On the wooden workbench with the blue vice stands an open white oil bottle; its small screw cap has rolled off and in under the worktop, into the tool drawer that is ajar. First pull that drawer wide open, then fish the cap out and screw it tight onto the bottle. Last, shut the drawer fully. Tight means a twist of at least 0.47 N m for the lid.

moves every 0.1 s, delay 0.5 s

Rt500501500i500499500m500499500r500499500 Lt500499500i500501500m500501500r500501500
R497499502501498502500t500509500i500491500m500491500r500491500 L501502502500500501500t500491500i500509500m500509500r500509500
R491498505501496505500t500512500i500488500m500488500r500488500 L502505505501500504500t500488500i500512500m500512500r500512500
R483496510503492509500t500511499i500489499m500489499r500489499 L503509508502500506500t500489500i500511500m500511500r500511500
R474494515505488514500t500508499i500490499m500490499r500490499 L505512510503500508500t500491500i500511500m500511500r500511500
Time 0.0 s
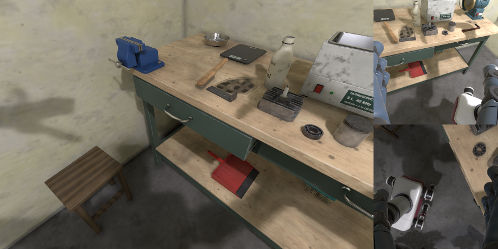C543 R570510306475593528589511543126t500425645i523574647m500574647r477574647e635508257 L432503304587534536540496408126t500576645i523426647m500426647r477426647e355532226

R466492521507484519500t500507500i500496500m500496500r500496500 L507515513504501511500t500493500i500511500m500511500r500511500e501493512
R460489526509482524500t500506500i500495500m500495500r500495500 L508517516505501513500t500494500i500511500m500511500r500511500e502492516
R458485529511483528500t500498500 L510521521506501515500t500494500i500511500m500511500r500511500e504489518
R458481530512485530500t500507502i500491501m500491501r500491501 L511524523508502518500t500493499i500511500m500511500r500511500e505486519
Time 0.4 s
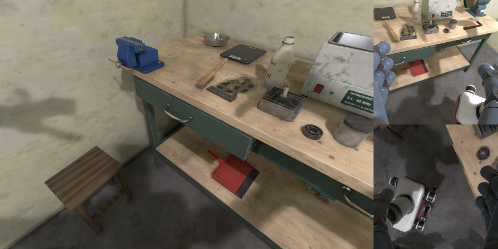C543 R566509308467590528586516549108t500436645i523562647m500562647r477562647e635508257 L433505306585537537540499408109t500565645i523438647m500438647r477438647e355531227

R462479532513489531500t500502499i500499500m500499500r500499500 L513527523509503519500t500492499i500511500m500511500r500511500e506486520
R465478535513493531500t500504500i500498500m500498500r500498500 L513529525508504519500t500491500i500511500m500511500r500511500
R470477539514497532500t500512500i500495500m500495500r500495500 L513529525508504518500t500490500i500512500m500512500r500512500
R475476542514502532500t500500499i500502500m500502500r500502500 L514529525509505518500t500490500i500512500m500512500r500512500
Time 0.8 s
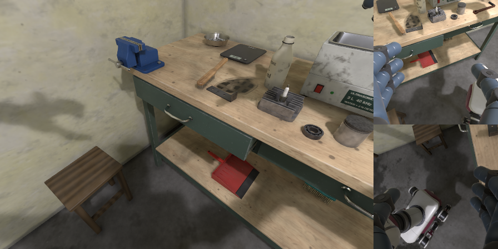C543 R549504318435571526563533570096t500441645i523555647m500555647r477555647e634512262 L436513313578549538537513408089t500558646i523451647m500451647r477451647e356527233

R482478546514507532500e496523518 L515530525509506517500t500490500i500506500m500506500r500506500
R488481550513512531500e494524520 L516530525509507516500t500491500i500506500m500506500r500506500
R496486554511517528500e492524521 L516531525509507516500t500488500
R501491556509521526500t500499500 L517531525510508515500t500488500
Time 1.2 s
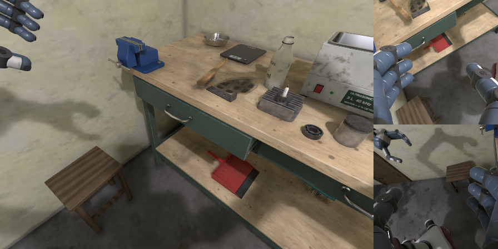C543 R532493335407527527536540584084t500448646i523550647m500550647r477550647e633518269 L442527325563566542524535409063t500547645i523466647m500466647r477466647e359521242

R507497556506525524500 L517531525510508514500t500497499i500503499m500503499r500503499e513491524
R511504556504529520500 L518531524509508513500t500490497i500507498m500507498r500507498e514493524
R515512553501531517500 L518531523509508512500t500497499i500501499m500501499r500501499e516494525
R519520552498532513500 L519532523509508511500t500490498i500503499m500503499r500503499
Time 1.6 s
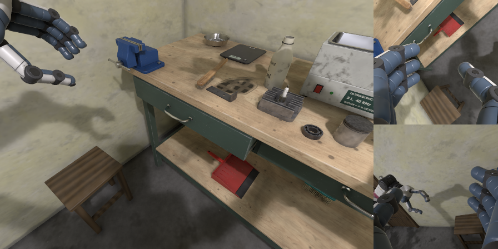C543 R528484356412483544535540585091t500444645i523554647m500554647r477554647e630526277 L448540335551574544504550413045t500536645i523473647m500473647r477473647e364517253

R522528549494533509500 L519533523509508509500t500499501i500497501m500497501r500497501
R524533544491534506500 L519532522509507508500
R524539538488534503500 L519532521509507508500
R523543534486533501500 L519533521509506507500
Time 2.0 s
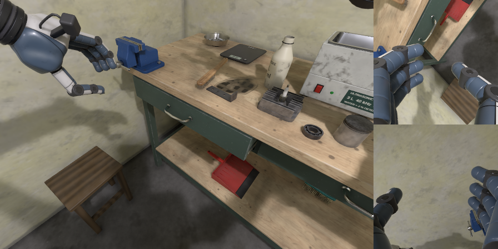C542 R534486379444461573555548569092t500444645i523554647m500554647r477554647e625527284 L456553346543576548483559421034t500528644i523477646m500477646r477477646e371514264

R523547529484532499500 L520534521508505506500
R521549522482531497500e468498522 L519534520507505506500
R520550515479529495500 L519534519507504505500
R518552510477527495500 L518535519507502504500e520518523
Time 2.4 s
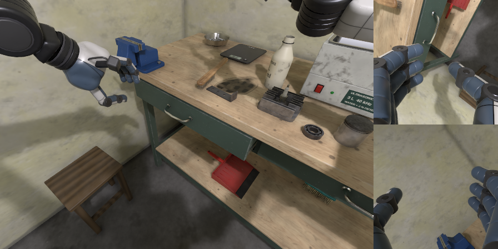C542 R544501398486469594575559531092t500444645i523554647m500554647r477554647e616520291 L464566355539575553467565432035t500527645i523475646m500475646r477475646e378514274

R516551504476526494500 L517536519506501504500e520521522
R514550499475525493500 L517536519505501504500e522522522
R513549494474523492500 L517535519504500503500e523523521
R511547491473522491500 L517535520503499503500e524524519
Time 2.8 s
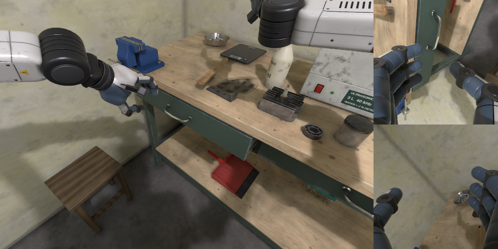C543 R554521406525494597581556482092t500444645i523554647m500554647r477554647e603519300 L472581364536573558457568441035t500527645i523475647m500475647r477475647e387518284

R511546490475520491500 L515532520503499502500
R511546491479517490500 L513527519502499502500
R513545495485514489500 L510523518
R514540500492510488500 L509519516501499500500
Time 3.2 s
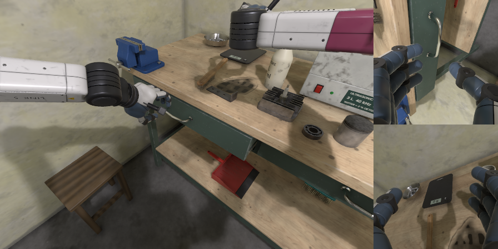C543 R560540406553518583574537444092t500444645i523554647m500554647r477554647e590520307 L478594371533571562452569446035t500527645i523475647m500475647r477475647e396527294

R513531502498506490500 L507514512501499500500
R510521504502502492500 L506509510
R507512503503500495500 L504505507
hold
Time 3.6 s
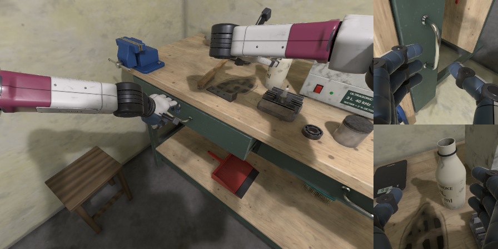C543 R566560402575529559560507420092t500444645i523554647m500554647r477554647e577527312 L484606379531571564450569447035t500527645i523475647m500475647r477475647e406535300

L500501500
hold
R500500501t500499500i500501500m500501500r500501500 Li500501500m500501500r500501500
R502502502500500499500 L499501502t500495500i500505500m500505500r500505500
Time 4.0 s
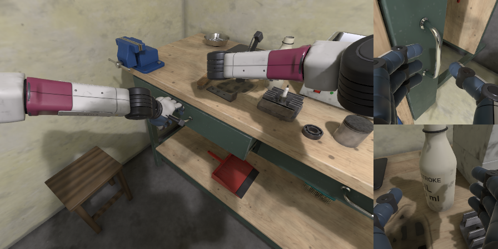C543 R570569403581520555557500418092t500444645i523554647m500554647r477554647e573534313 L487611383530570564451569447035t500527645i523475647m500475647r477475647e411538302

R506503503501500498500 L498503504
R512505505503499496500 L497505507i500505500m500505500r500505500
R518508509504498495500 L496508510t500499500i500501500m500501500r500501500
R522510512504498494500 L496510512t500494498i500503499m500503499r500503499e504509502
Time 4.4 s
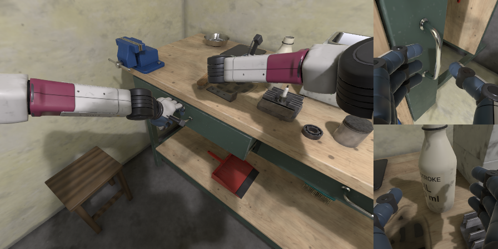C543 R571570403581519556557500418092t500444645i523554647m500554647r477554647e573534314 L487611383530570565451569448035t500527645i523475647m500475647r477475647e411538303

R524509514504499494500 L497511513t500498500i500501500m500501500r500501500
R524508514503499496500 L498512514t500496499i500502500m500502500r500502500
R522505514502499498500 L499511513t500492498i500505499m500505499r500505499
R521503514501499499500 L501510510t500501500i500499500m500499500r500499500
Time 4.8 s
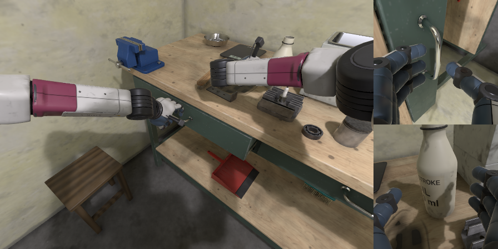C543 R575572406581513557558500418093t500444645i523555647m500555647r477555647e574536314 L486613386530570565451569448025t500523645i523480647m500480646r477480646e412539303

R519502514 L502509508t500502501i500499500m500499500r500499500
R518502513 L502507507i500498501m500498501r500498501
R516502511 L502504505
R512502508 L501502502
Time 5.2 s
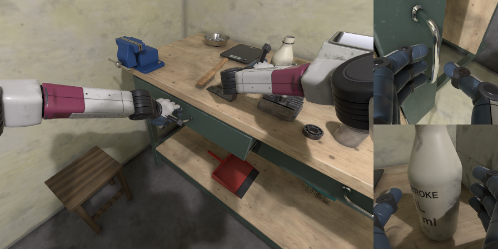C543 R586574412581505559559500419093t500444645i523555647m500555647r477555647e575541314 L485618392530570565451569447016t500517643i523483646m500483646r477483646e415543304

R508501506
R504500504
hold
hold
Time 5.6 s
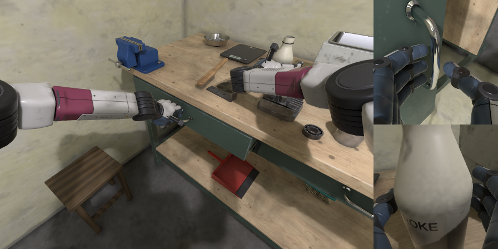C543 R593575417581505559559500419093t500444645i523555647m500555647r477555647e574544314 L486621395530570565451569447021t500520644i523481647m500481647r477481647e419545305

Rt500501500 Li500501500m500501500r500501500
Rt500506500i500496500m500496500r500496500 Lt500496501i500505500m500505500r500505500
R501500500 L499500499i500505500m500505500r500505500
Rt500504500i500496500m500496500r500496500 Lt500495500i500505500m500505500r500505500
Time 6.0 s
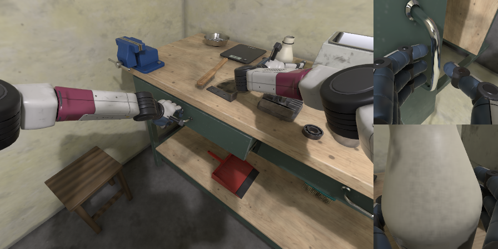C543 R595576419581505559559500419093t500444645i523555647m500555647r477555647e573546314 L486621395530570565451569448021t500520644i523481647m500481647r477481647e419545305

Rt500502500i500496500m500496500r500496500 L499500499t500494500i500506500m500506500r500505500
Ri500496500m500496500r500496500 L499500498t500494500i500505500m500505500r500506500
Rt500502500i500496500m500496500r500496500 L498500498t500495500i500506500m500506500r500501500
Rt500503500i500496500m500496500r500496500 L496501497t500499500i500502499m500502499r500503499
Rt500504500i500496500m500496500r500496500 L494501494t500490495i500507497m500507497r500508497
Rt500504500i500495500m500495500r500495500 L489501489t500481490i500513494m500513494r500514494
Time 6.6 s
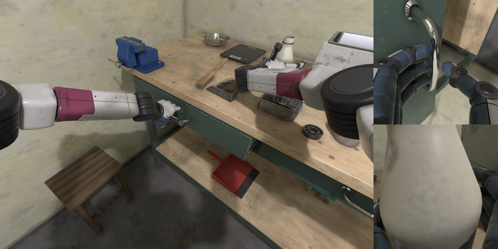C543 R595575419581505559559500419085t500448645i523551647m500551647r477551647e573546314 L486621394530570565451569448012t500516645i523486647m500486647r477485647e419545305

Rt500504500i500495500m500495500r500495500 L484501484t500475486i500516493m500516493r500518493
Ri500495500m500495500r500495500 L479500479r500517493
Rt500503500i500495500m500495500r500495500 L474500474i500515493m500516493
Rt500503500i500495500m500495500r500495500 L470500470
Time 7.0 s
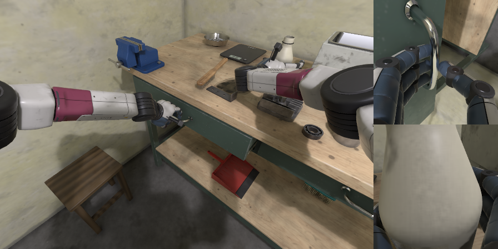C543 R595576419581505559559500419078t500450645i523546647m500546647r477546647e573546314 L485621394530570565451570448008t500513646i523487648m500487648r477485648e417545304

R499499500t500505500i500495500m500495500r500495500 L465500466
Rt500505500i500495500m500495500r500495500 L463500464
Rt500505500i500495500m500495500r500495500 L462500463
Rt500505500i500495500m500495500r500495500 L462500464
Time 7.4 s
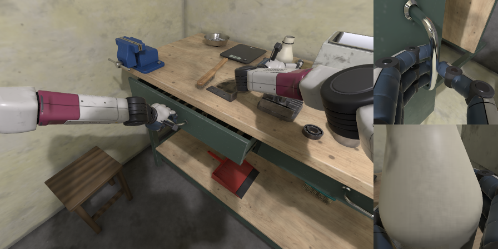C543 R595576419581505559559500419068t500454645i523540647m500540647r477540647e573546314 L477621385530570565451570448004t500510644i523489647m500488647r477486647e406544301

Rt500505500i500495500m500495500r500495500 L462500465
Rt500505500i500495500m500495500r500495500 L461500465
Rt500505500i500494500m500494500r500494500 L461500465
Rt500505500i500494500m500494500r500494500 L460500465
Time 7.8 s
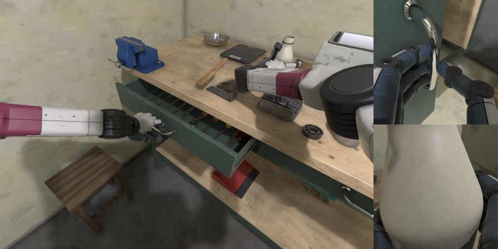C543 R595575419581505559559500419059t500458645i523535647m500535647r477535647e573546314 L466621372530570565451570448004t500510644i523489647m500488647r477487647e389543291

Rt500505500i500494500m500494500r500494500 L460500466
Rt500505500i500494500m500494500r500494500 L462500468
Rt500505500i500494500m500494500r500494500 L465500471500498500500
Rt500505500i500494500m500494500r500494500 L470500476500497500500
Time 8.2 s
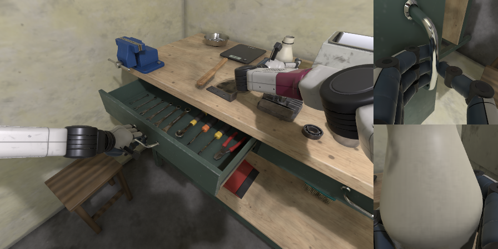C543 R595575419581505559559500419048t500463645i523529647m500529647r477529647e573546314 L452621357531570565451570448004t500510644i523489647m500488647r477487647e374543277

Rt500505500i500499500m500494500r500494500 L474500481
Rt500500499m500494500r500494500 L480500486500497500500
Rt500501500i500498500m500499500r500499500 L485500491500496500500
Rt500511497i500493498m500495498r500495498 L490500497
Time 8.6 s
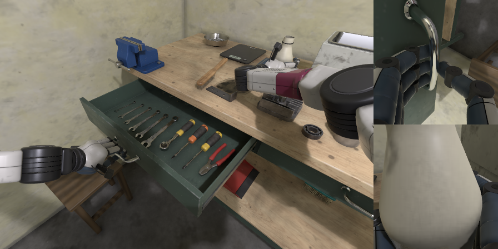C542 R595575419581505559559500419036t500468645i523522647m500522647r477522647e573546314 L438621342531570565451570448004t500510644i523489647m500489647r477487647e363542261

Rt500522493i500488496m500491496r500491496
Rt500526490i500486495m500488495r500488495 L495500502
Ri500490496
Rt500519492 Lt500478488m500514494
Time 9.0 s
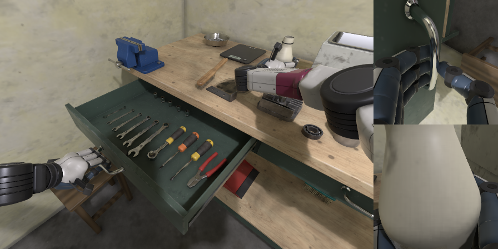C542 R595575419580505559559500419027t500471645i523520647m500516647r477516647e573546314 L430621333529569566452570447004t500510644i523490646m500489647r477486647e359543250

Rt500518493m500494498 Lt500489495i500506498m500507498r500508498
Ri500495499 L495499502t500501500i500499500m500500501r500500501
L495498501t500502500i500498500m500498500r500499500
Lt500502499i500498499m500498499r500498499
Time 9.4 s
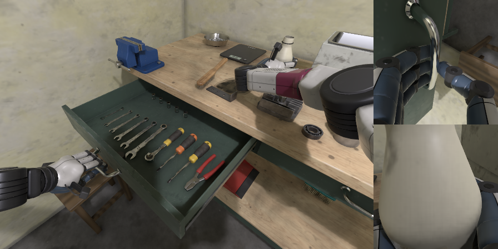C543 R595575419581505559559500419013t500480642i523510643m500510644r477510644e573546314 L430621332528569566453570446004t500510644i523490646m500489647r477486647e359543250

L497498498t500503500i500497500m500497499r500497499
L498497497t500509500i500492500m500492499r500492499
L498493495499499500500t500512500i500488499m500489499r500491499
L497488493498497499500t500510500i500490499m500492499r500494499
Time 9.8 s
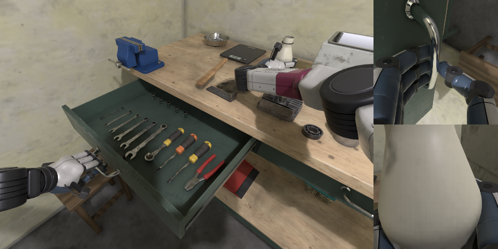C543 R595575419581505559559500419012t500480642i523510643m500510643r477510644e573546314 L429621332528569566453570446008t500513645i523488647m500487648r477485648e359543249

L497481494496494498500i500495500m500496500
L497474496494490496500i500499500
L500468500490484494500
L503464505487479493500i500501500m500501500
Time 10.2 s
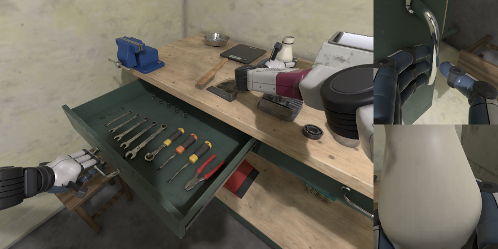C543 R595575419581505559559500419012t500480642i523510643m500510643r477510644e573546314 L428620331527570566453570446018t500517645i523482647m500481647r477480647e358542247

L507464510485477493500e510477526
L510467515485476492500e515475533
L514473520484476492500e520474540
L517480523483476493500
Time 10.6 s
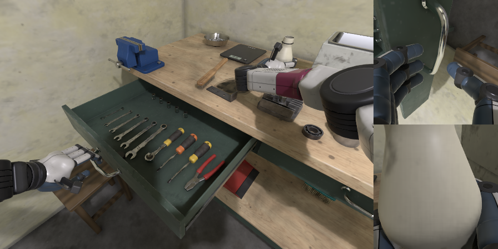C543 R595575419581505559559500419012t500480642i523510643m500510643r477510644e573546314 L427611329523573564463568436032t500525645i523475646m500475647r477476646e357538244

L520488526483476493500
L522493528483476493500
L523496529483476493500
L524497530483477493500
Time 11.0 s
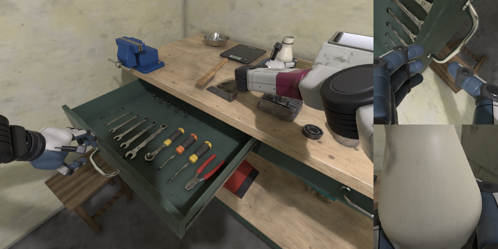C543 R595576419580505559559500419012t500480642i523510643m500510643r477510644e573546314 L430597334512584553496554416032t500525645i523476646m500476647r477476646e363528257

L522497528485479493500
L520498524487481494500
L515498519490485495500
L510499514493490497500
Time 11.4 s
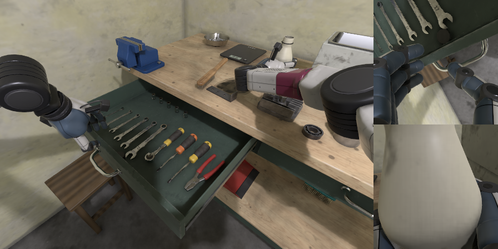C543 R595575419580505559559500419012t500480642i523510643m500510643r477510644e573546314 L439593345506595531536527411031t500525645i523476646m500476647r477475646e377520276

L505500508497494498500
hold
L500500500500500500500
hold
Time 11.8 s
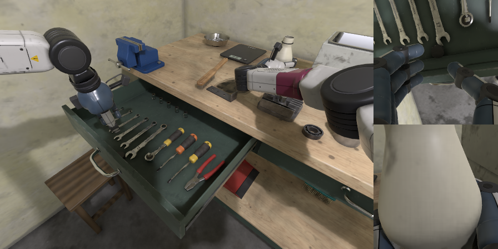C543 R595575419580505559559500419012t500480642i523510643m500510643r477510644e573545314 L447592355508599513561505421031t500525645i523476646m500476647r477476646e391520289

hold
Lt500504502i500495502m500497501r500495502
Lt500515505i500475504m500484504r500477504
Lt500531505i500447498m500466504r500447498
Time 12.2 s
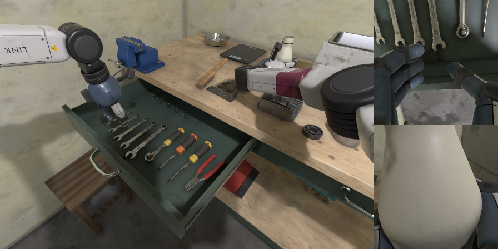C543 R595575419580505559559500419012t500480642i523510643m500510643r477510644e573546314 L449592357510599510565502424031t500525645i523476646m500476647r477476646e393520291

Lt500542500i500437486m500458500r500437486
Lt500538496m500466496
Lt500524495i500476488
Lt500512496i500488492r500488492
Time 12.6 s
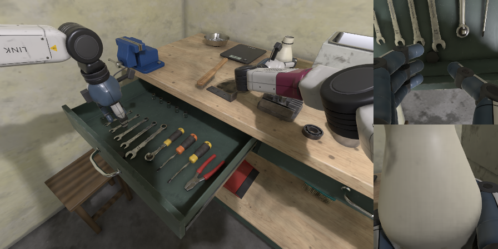C543 R595575419581505559559500419012t500480642i523510643m500510643r477510644e573546314 L449592357509599510565502424035t500527646i523473648m500474647r477473648e393520291

Li500491493r500492494
Li500493494r500492494
Rm500495499 Lt500493499m500508499
L500501501499500501500t500489500m500511500
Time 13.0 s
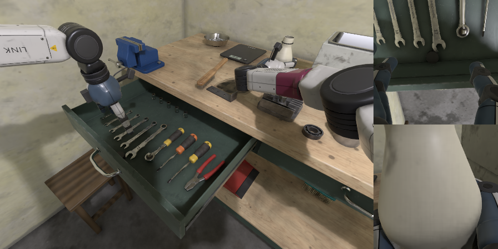C543 R595575419581505559559500419012t500480642i523510643m500510643r477510644e573546314 L449592357509599510565502424124t500570647i523407637m500429648r477408637e393520291

L500503501497500503500t500489499m500510499
L501505502496500505500t500491499m500511499
L501506502495500506500t500493500m500511500
L501506502494501507500t500494500m500512500
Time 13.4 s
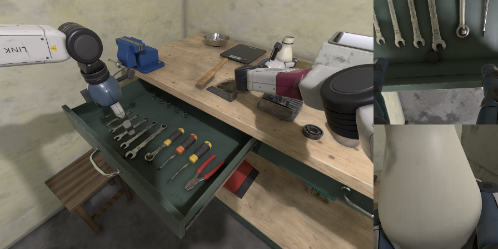C543 R595575419581505559559500419012t500480642i523510643m500510643r477510644e573546314 L449592357509599510565502424126t500574645i523398630m500427647r477399630e393520291

L500507502493501508500t500494500m500512500
L500508502493501509500t500493500m500512500
L501508502493501509500t500492500m500512500
L501507503493501508500t500491499m500505500
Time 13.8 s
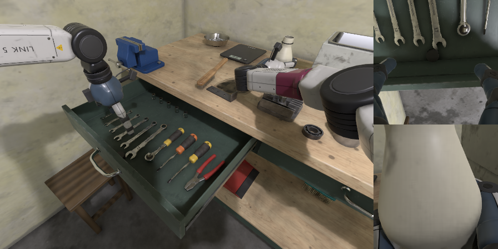C543 R595575419581505559559500419012t500480642i523510643m500510644r477510644e573546314 L449593357503600505564502424098t500560645i523397629m500444646r477397629e398521294

L501508503493500508500t500491500m500505500
L500508502493500508500t500491500
L500508502494501508500t500491500m500502500
L500509502494501508500t500499500i500501501m500506500
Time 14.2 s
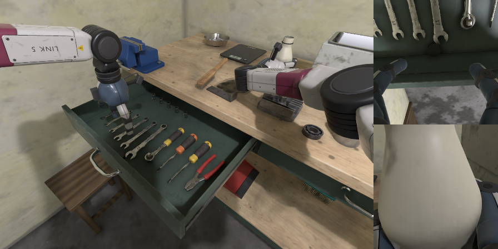C543 R595575419581505559559500419012t500480642i523510643m500510644r477510644e573546314 L448596358493600496563501423080t500555645i523397629m500457647r477397629e407522299

L500511501494501507500t500491499i500504504m500519497r500504504
L499512500496500506500t500498500i500501500m500502500r500501500
L496515498497500504500t500497500i500499499m500494501r500500499
L495518497t500499500r500498498
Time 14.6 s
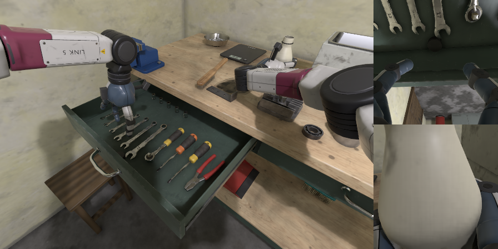C543 R595575419580505559559500419012t500480642i523510643m500510644r477510644e573546314 L448599359482597486563500422065t500545645i523397629m500462647r477397629e417525303

L494520496m500494500
L494520496
L494519496
L495517496
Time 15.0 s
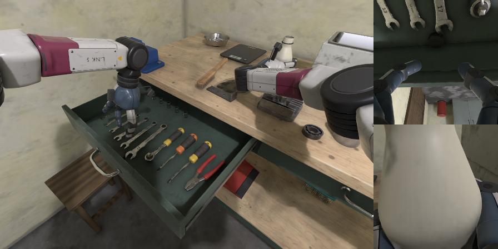C543 R595575419581505559559500419012t500480642i523510643m500510644r477510644e573546314 L448604359473594479562500422050t500540645i523400631m500471646r477400631e424530305

L496513497
L498509498
L499505499
hold
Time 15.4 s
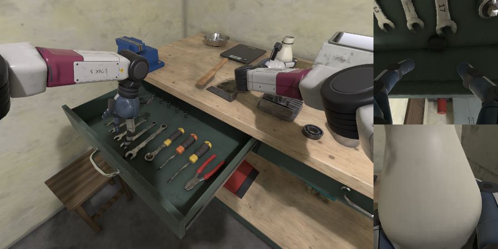C543 R595575419581505559559500419012t500480642i523510643m500510644r477510644e573546314 L445613357472593478562500422058t500539645i523397629m500463647r477397629e422533305

hold
Lt500499500m500501500
L499503499t500497500i500501501m500504500r500501501
L498506498t500494499i500505504m500510499r500504504
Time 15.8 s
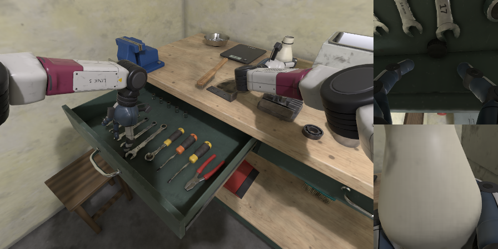C543 R595575419581505559559500419012t500480642i523510643m500510644r477510644e573546314 L444617356472593478562500422058t500539645i523397629m500463647r477397629e421535305

L497511497t500499500i500501500m500501500r500499500
L496514497t500501500i500499499m500497500r500499499
L496516496
L495516496r500498498
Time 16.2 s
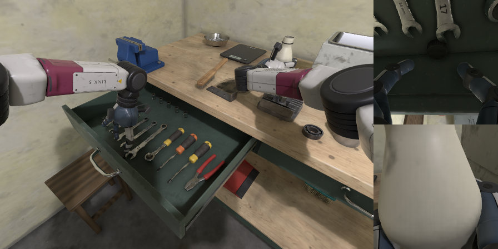C543 R595575419581505559559500419012t500480642i523510643m500510644r477510644e573546314 L444617356472593478562500422058t500539645i523397629m500463647r477397629e421535305

L496515496
L496512497
L497509498
L498508499
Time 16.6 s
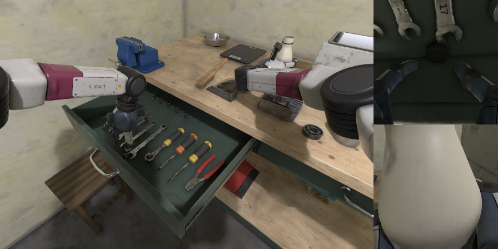C543 R595575419581505559559500419012t500480642i523510643m500510644r477510644e573546314 L442623354472593478562500422054t500537645i523398629m500465646r477399631e419538305

L499506499
L499504499
hold
hold
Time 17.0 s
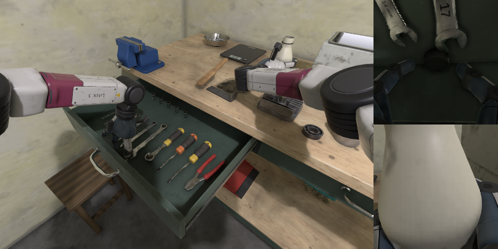C543 R595575419580505559559500419012t500480642i523510643m500510644r477510644e573546314 L441628353472593478562500422055t500537645i523397629m500464646r477399631e418540305

hold
Lt500495500m500505500r500498498
R501500500
R501498500 L501497501t500495500m500505500
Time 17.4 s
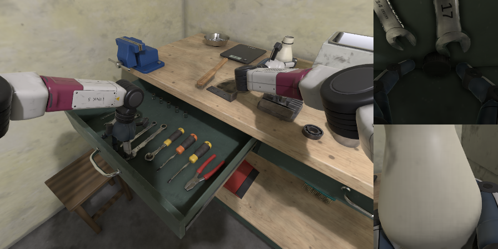C543 R595575419581505559559500419012t500480642i523510643m500510644r477510644e573546314 L440630353472593478562500422055t500537645i523397629m500464646r477399631e418541305

R501495500 L501493501t500495500m500505500r500498498
R499489499 L502486502t500495500m500505500
R496484497 L502480502t500495500m500505500
R492480494 L502471504t500495500m500505500
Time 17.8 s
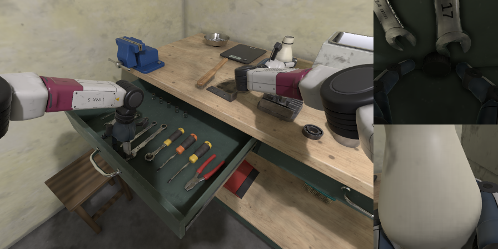C543 R595575419581505559559500419012t500480642i523510643m500510644r477510644e573546314 L440630353472593478562500422052t500536645i523397629m500466646r477399631e418541305

R487477492500499501500 L501464506t500495500m500505500
R480475489500497501500 L500456507500499499500t500495500m500505500
R472476486500495500500 L499452507500497499500t500495500m500505500
R464480484500494500500 L499453507499493499500t500495500m500505500
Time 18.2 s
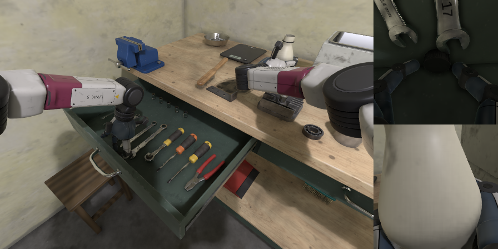C543 R595572418580505559559500419012t500480642i523510643m500510644r477510644e574543313 L441624353472594478562500422039t500530645i523397629m500473646r477400631e418538304

R458485482500493500500i500496500 L500459506499488499500t500495500m500505500
R453491481499491500500 L500466506499482499500t500495500m500505500
R449495480500489500500 L501472504499477499500t500495500m500505500
R447499480500488501500i500494498 L502476503499473500500t500495500m500505500
